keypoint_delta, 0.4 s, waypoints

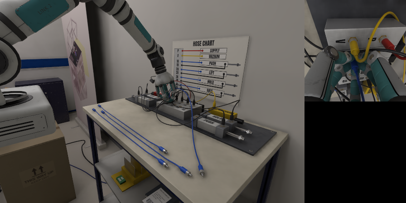R 94 251 829, 31 95 -8, 92 -32 -22, 6, tips 0 -15 143, 10 -3 145, 5 6 144, -5 7 144, -12 -2 145. Base. Camera 324, 0 30 95, 100 1 0

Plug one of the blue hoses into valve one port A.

R508437488491503502503500499t500517489i469510474m482476475r516477477l531507476 B500500500
